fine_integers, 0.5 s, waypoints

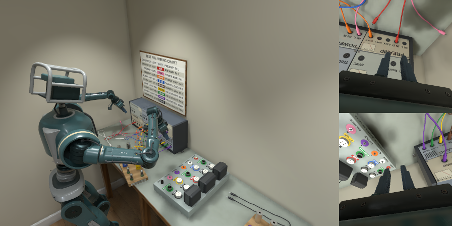R 554 -120 1061, 37 -3 -93, 5 100 -1, 25. L 503 510 1004, 49 7 -87, -12 99 1, 24. Base. Camera 7 -1090 1779, 46 77 -44, 85 -52 -2
55378,-12012,106101,724,27614,-227,2455,50328,51025,100396,-1558,26183,546,2450,0,0,0

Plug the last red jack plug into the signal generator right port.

55390,-12015,106089,725,27616,-227,2456,53023,43924,88901,6131,25149,-1738,2750,16,0,-4
